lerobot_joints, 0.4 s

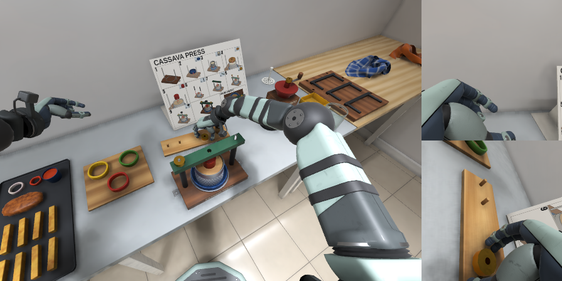R joints 102 5 32 55 -1 -34 -66, 632 -27 26, -2 -1 -100, 41 91 -1, 47, tips 13 10 104, 20 69 105, 6 70 105, -8 33 55. L joints 144 81 51 116 41 12 -2, 551 314 271, 49 -66 -57, -81 -59 -1, 20, tips 13 -17 105, 13 -62 106, 6 -36 62, -8 -34 55. Torso joints 757. Base. Head -5 50. Camera 131 -5 606, 63 -6 -77, -9 -100 0
{"right_j1.pos": 102.0, "right_j2.pos": 5.1, "right_j3.pos": 32.1, "right_j4.pos": 54.6, "right_j5.pos": -1.4, "right_j6.pos": -34.3, "right_j7.pos": -66.4, "right_grip.pos": 58, "right_thumb_x.pos": 12.9, "right_thumb_y.pos": 9.6, "right_thumb_z.pos": 104.2, "right_index_x.pos": 19.6, "right_index_y.pos": 69.1, "right_index_z.pos": 105.2, "right_middle_x.pos": 5.8, "right_middle_y.pos": 69.5, "right_middle_z.pos": 105.4, "right_ring_x.pos": -8.2, "right_ring_y.pos": 33.3, "right_ring_z.pos": 54.9, "left_j1.pos": 143.7, "left_j2.pos": 80.7, "left_j3.pos": 51.4, "left_j4.pos": 116.4, "left_j5.pos": 41.3, "left_j6.pos": 11.8, "left_j7.pos": -1.8, "left_grip.pos": 25, "left_thumb_x.pos": 13.2, "left_thumb_y.pos": -16.6, "left_thumb_z.pos": 104.5, "left_index_x.pos": 12.7, "left_index_y.pos": -62.0, "left_index_z.pos": 105.7, "left_middle_x.pos": 5.6, "left_middle_y.pos": -36.4, "left_middle_z.pos": 61.9, "left_ring_x.pos": -8.3, "left_ring_y.pos": -34.0, "left_ring_z.pos": 55.2, "t1.pos": 757.4, "forward.pos": 0.0, "left.pos": 0.0, "turn_left.pos": 0.0, "pan.pos": -5.3, "tilt.pos": 50.2}

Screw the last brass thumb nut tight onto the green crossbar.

{"right_j1.pos": 102.0, "right_j2.pos": 5.1, "right_j3.pos": 32.1, "right_j4.pos": 54.6, "right_j5.pos": -1.4, "right_j6.pos": -34.3, "right_j7.pos": -66.4, "right_grip.pos": 41, "right_thumb_x.pos": 13.0, "right_thumb_y.pos": 16.7, "right_thumb_z.pos": 104.3, "right_index_x.pos": 19.6, "right_index_y.pos": 61.2, "right_index_z.pos": 105.3, "right_middle_x.pos": 5.8, "right_middle_y.pos": 61.5, "right_middle_z.pos": 105.4, "right_ring_x.pos": -8.3, "right_ring_y.pos": 33.9, "right_ring_z.pos": 54.3, "left_j1.pos": 143.6, "left_j2.pos": 80.6, "left_j3.pos": 51.4, "left_j4.pos": 116.4, "left_j5.pos": 41.3, "left_j6.pos": 11.8, "left_j7.pos": -1.8, "left_grip.pos": 25, "left_thumb_x.pos": 13.5, "left_thumb_y.pos": -16.8, "left_thumb_z.pos": 104.5, "left_index_x.pos": 12.6, "left_index_y.pos": -61.8, "left_index_z.pos": 105.7, "left_middle_x.pos": 5.6, "left_middle_y.pos": -36.4, "left_middle_z.pos": 61.2, "left_ring_x.pos": -8.3, "left_ring_y.pos": -34.2, "left_ring_z.pos": 54.7, "t1.pos": 757.4, "forward.pos": 0.0, "left.pos": 0.2, "turn_left.pos": 0.0, "pan.pos": -5.2, "tilt.pos": 50.2}
